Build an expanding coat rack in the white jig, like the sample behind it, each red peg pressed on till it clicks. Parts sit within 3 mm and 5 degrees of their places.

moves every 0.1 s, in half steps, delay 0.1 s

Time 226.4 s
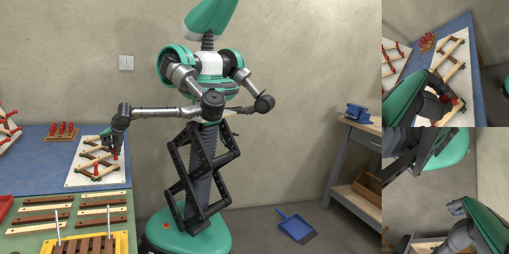C520 R579645597579528446482595524096t515488623i521606624m504606625r487607622l472604602e607575573 L430617478504600500570497429006t515466624i523446624m506442625r489457556l478458551e524559475

L499504503496500497500e498506501
L499506503493500495500e494510501
L497508504
L499510503
L501512502
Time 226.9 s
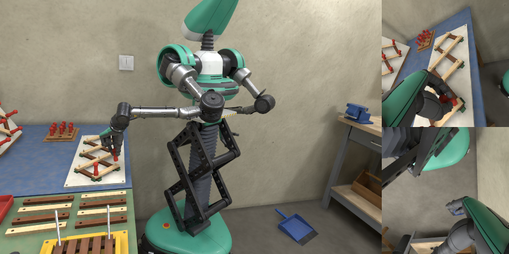C520 R579645597579528446482595524096t515488623i521606624m504606625r487607622l472604602e607575573 L430619479506600497570493429006t515466624i523446624m506442625r489457556l478458551e523561475

L500512500
L500510500t499492497
L500510500
L500508500
hold
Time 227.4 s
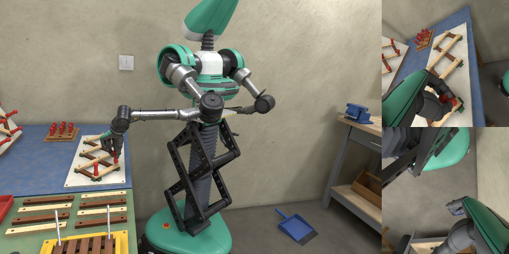C520 R579645597579528446482595524096t515488623i521606624m504606625r487607622l472604602e607575573 L430621479506600497570494429006t515466624i523446624m506443624r489457556l478458551e523562475

Lt499490497m500506498
Lt499488496i499503499
L499504498t499487496m500507497
L501500497
L501498497
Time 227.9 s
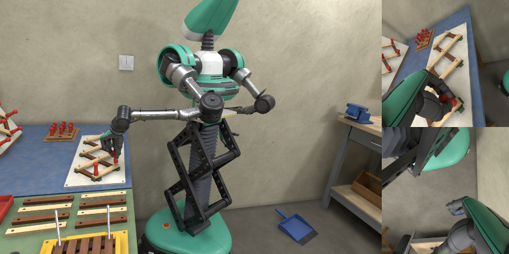C520 R579645597579528446482595524096t515488623i521606624m504606625r487607622l472604602e607575573 L430621479506600497570493429006t515465623i523446624m506442625r489457556l478458551e523562475

L496498497e496508502
L495498498t499493498i500501500m500506498e494516505
L497502499
L500506500
L500510500
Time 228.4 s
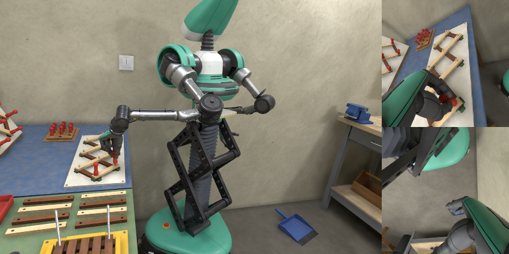C520 R579645597579528446482595524096t515488623i521606624m504606625r487607622l472604602e607575573 L430622479506600497570493429006t515465624i523446624m506442625r489457556l478458551e523564476

L500510500
L500510500t499492497
L500512500t499490497i499502499m500507497
Lt500489496i499503499
Lt500488496m500508497
